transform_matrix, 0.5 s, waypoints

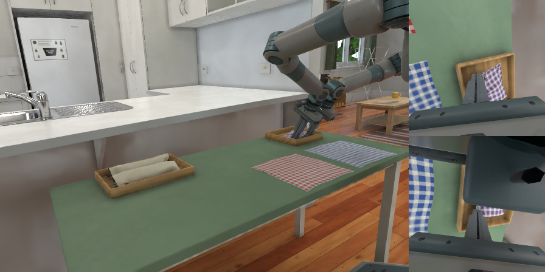R 641 -201 39, 47 1 -89, 89 0 47, 2. L 641 -88 39, 46 0 -89, 89 0 46, 2. Base. Camera -260 1013 413, 82 -51 -25, -54 -84 -5
right matrix: -0.001 0.885 0.465 0.641 1.000 -0.002 0.005 -0.201 0.005 0.465 -0.885 0.039; gripper: 0.002
left matrix: 0.004 0.886 0.463 0.641 1.000 -0.002 -0.004 -0.088 -0.003 0.463 -0.886 0.039; gripper: 0.002
base: 0.000 0.000 0.000

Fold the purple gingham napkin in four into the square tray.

right matrix: -0.001 0.885 0.466 0.634 1.000 -0.002 0.005 -0.201 0.006 0.466 -0.885 0.032; gripper: 0.000
left matrix: 0.003 0.885 0.465 0.632 1.000 -0.002 -0.003 -0.088 -0.002 0.465 -0.885 0.032; gripper: 0.000
